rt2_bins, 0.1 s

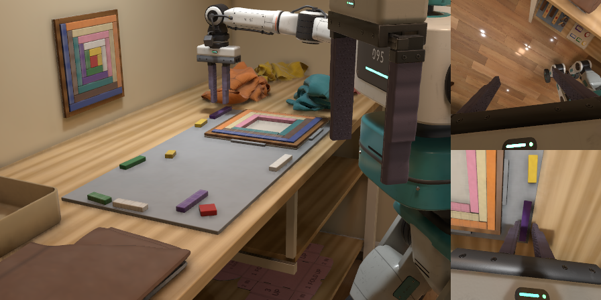R 319 -739 58, 0 1 -100, 79 -62 0, 30. L 369 450 301, 0 0 -100, 0 -100 0, 128. Base. Camera 620 998 507, -17 -93 -33, -98 19 -2

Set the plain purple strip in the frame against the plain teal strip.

0 127 129 120 128 128 128 196 128 128 128 128 128 128 0 128 128 128
